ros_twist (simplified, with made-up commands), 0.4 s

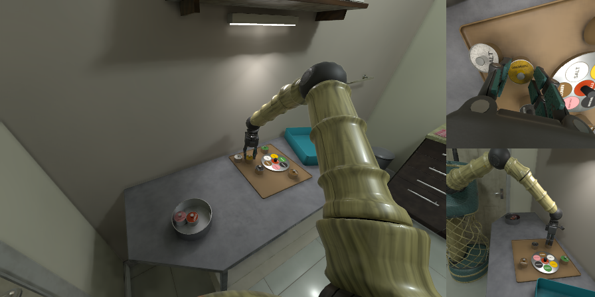R 855 -507 63, 0 0 -100, -41 -91 0, 46. Base. Camera 132 -33 719, 76 -30 -58, -37 -93 0

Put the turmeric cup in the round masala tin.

twist: {linear: {x: -0.001, y: -0.001, z: -0.001}, angular: {x: 0.00, y: 0.00, z: 0.00}}
gripper: {position: 0.000}
cmd_vel: {linear: {x: 0.000, y: 0.000}, angular: {z: 0.000}}
